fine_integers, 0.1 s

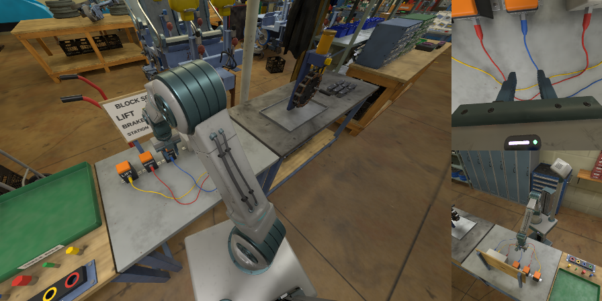R 514 193 161, 1 0 -100, 27 -96 0, 36. Base. Camera -4 122 706, 62 -24 -75, -36 -93 0
51372,19291,16064,31110,4222,128,3581,0,0,0

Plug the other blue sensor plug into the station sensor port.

48624,18557,17854,31090,4215,24,3581,5,0,0
